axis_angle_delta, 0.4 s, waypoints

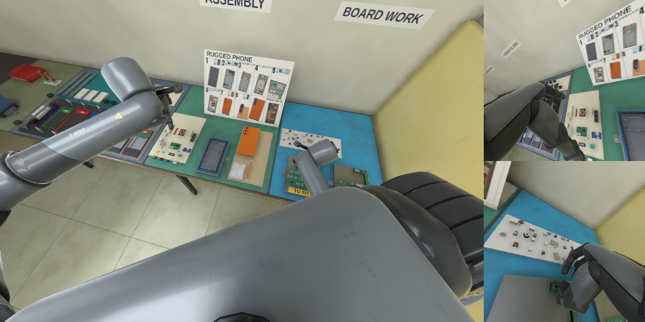R 346 -448 37, 0 0 -100, 48 -88 0, 4, tips 17 32 108, 25 60 109, 6 44 75, -13 40 67. L 582 78 268, 0 0 -100, -100 0 0, 96, tips 17 13 122, 29 -106 123, 6 -107 125, -18 -107 121. Base. Camera 111 -22 677, 45 -16 -88, -34 -94 0

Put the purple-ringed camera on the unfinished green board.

right position: 11.9 -8.8 -1.0; rotation: 0.00 0.00 -1.00 20.3; gripper: 0.4; thumb: 0.0 -0.1 0.0; index: 0.0 -0.1 0.0; middle: 0.0 0.0 0.0; ring: 0.0 0.1 -0.1
left position: 0.0 0.0 0.0; rotation: -0.27 0.96 0.09 0.1
base: 0.0 0.0 0.0
